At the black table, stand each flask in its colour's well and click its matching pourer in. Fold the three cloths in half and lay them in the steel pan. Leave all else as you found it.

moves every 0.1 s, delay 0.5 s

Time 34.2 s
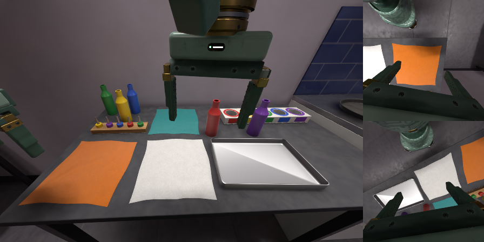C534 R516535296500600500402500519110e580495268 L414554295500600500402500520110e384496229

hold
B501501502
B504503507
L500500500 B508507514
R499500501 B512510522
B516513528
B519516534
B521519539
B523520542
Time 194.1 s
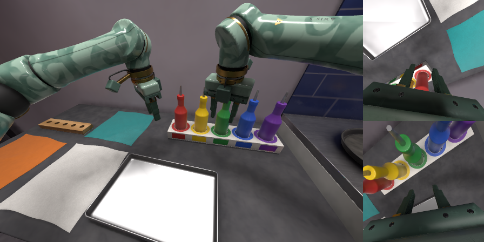C534 R536558330508599514584501445046e587510276 L480561340512599507449500586043e412527303

R481514502499519502500 L482517499500517503500
R480514502499518503500 L481517499500517503500
R480514502500518503500 L482516499500517503500
R480514502500518502500 L485514499500515503500
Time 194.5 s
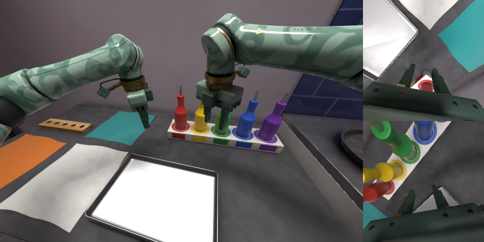C534 R530562328509599509566500425043e582513279 L472568339508600503474499597043e408533302

R480514502500518502500 L488511500500512503500
R480515502499518503500 L491508500499508502500
R481515502500518503500 L495505499499505501500
R481515502500518502500
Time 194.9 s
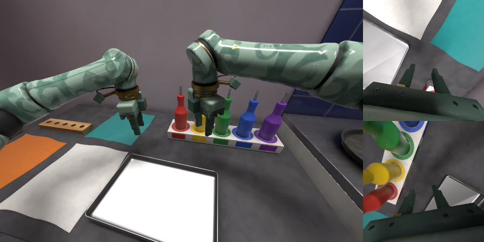C534 R522568329508600505543501409043e575518283 L465576339504600501500499600043e403539300

R481513502500518502500
R483511502500515502500
R486510501500512502500
R491507501500509502500
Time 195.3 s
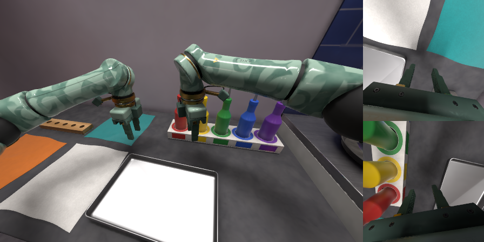C534 R513574330505600502516501401043e568523285 L459581339501600500518500598043e401543299

R494504500500505501500
R497501500500502501500
hold
hold
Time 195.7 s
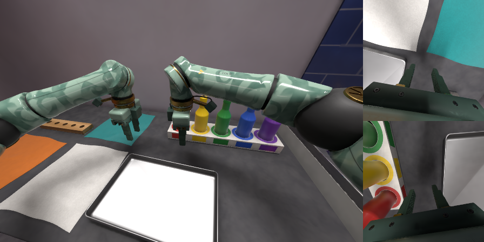C534 R506580331503600501491501400043e562528287 L459581339501600499520500598043e400544299

hold
B498503500
B494509500
L498499499 B490515500
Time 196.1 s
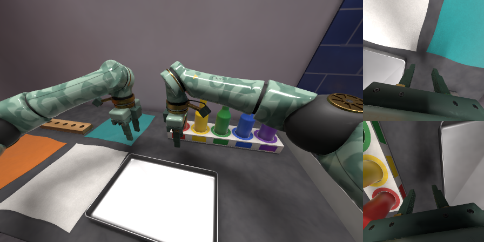C534 R502582331501600500482500402043e559531287 L459581339501600499520500598043e400544299

B486521500
B482527500
B478532500
B475535501
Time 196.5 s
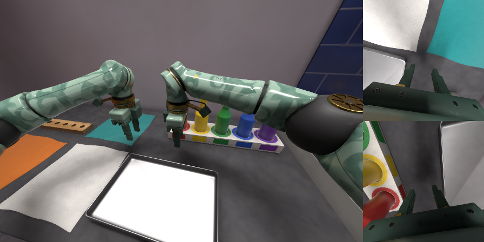C534 R502582331500600500482500402043e559531287 L458581339500600499520501598043e400544299

B473539501
B472542500
B471543500
B471543501
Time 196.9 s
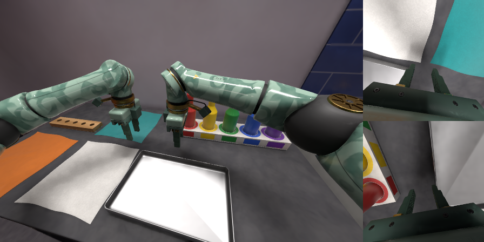C534 R502582331501600500482500402043e561531288 L458581339501600499520501598043e402544300

B472542500
B473540500
R501500500 B474538501
B477534501
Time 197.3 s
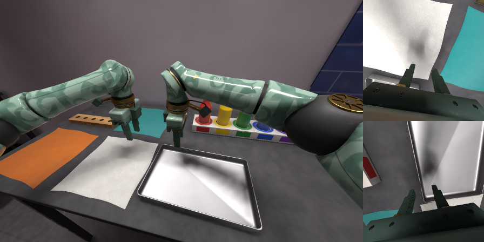C534 R502582331501600500482500402043e562531288 L458581339501600499520500598043e403544300

B480530500
B483524500
B487518500
B492512500
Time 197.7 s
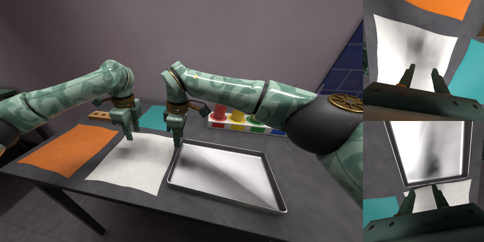C534 R502582331501600500482500402043e562531288 L458581339501600499520501598043e403544300

B496506500
hold
hold
hold
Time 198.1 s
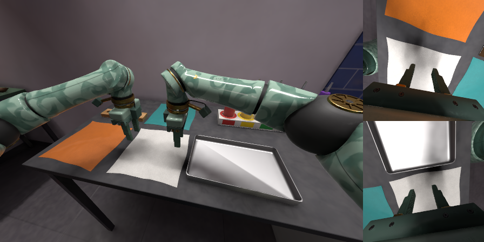C534 R503582331501600500482500402043e561531288 L459581339501600499520500598043e402544300

hold
hold
hold
R500501499 L500501499
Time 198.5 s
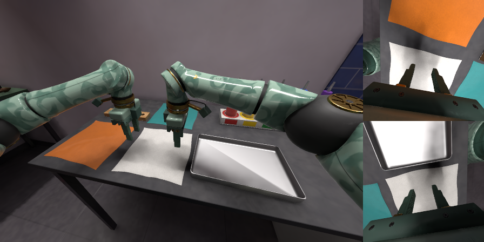C534 R503582331501600500482500402043e559531287 L458581339501600499520500598043e400544299

R500504500 L500504500
R500508501 L500508501
R501511501 L501511501
R501515501 L501514501
R501517501 L501517501
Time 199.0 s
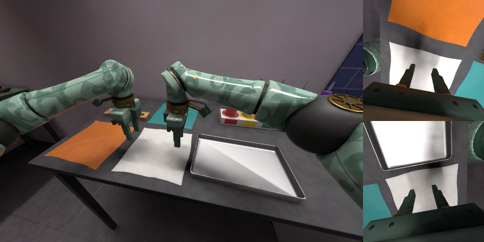C534 R503582331501600500482500402043e559531287 L458581339501600499520500598043e400544299

R501519501 L501519502
R501518502501501501500 L501518502501501500500
R500515501 L501515501
R500512500 L501512500
